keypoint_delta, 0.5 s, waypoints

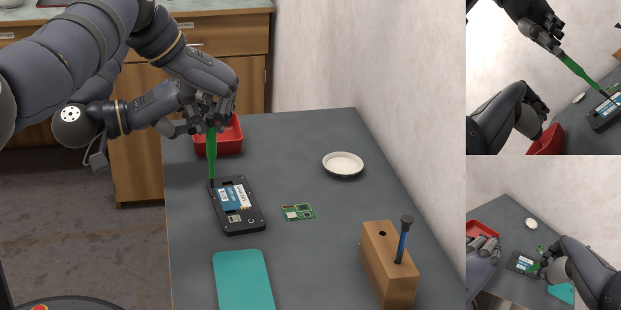R -36 461 770, -1 100 1, 99 1 10, 3, tips 15 35 125, 15 61 125, 7 45 62, -10 43 56, -22 42 51. L -41 525 882, 80 54 26, -55 83 -1, 0, tips 21 -44 80, 18 -46 124, 6 -43 74, -10 -40 66, -22 -39 59. Base. Camera 1489, 0 56 83, 100 1 0

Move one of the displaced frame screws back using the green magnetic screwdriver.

R501500500505500501496500500t501511497i502489496m500500500r500499500l501500500 L500500500t500500500i500499501m500500500r500500500 B500500500
